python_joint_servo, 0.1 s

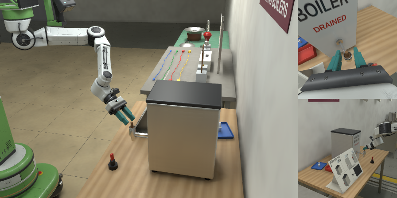R joints -35 88 115 102 -19 -41 92, 926 -139 217, 75 -32 -58, -37 -93 3, 39. Torso joints 549. Base. Camera 1297 -1211 888, -22 87 -44, 97 23 -3
arm.servo_j([-0.616, 1.528, 2.006, 1.776, -0.335, -0.717, 1.601])
arm.gripper.move(0.039)
torso.move(0.549)
base.move(0.000, 0.000, 0.000)

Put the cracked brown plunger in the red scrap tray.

arm.servo_j([-0.587, 1.493, 2.016, 1.705, -0.287, -0.682, 1.608])
arm.gripper.move(0.000)
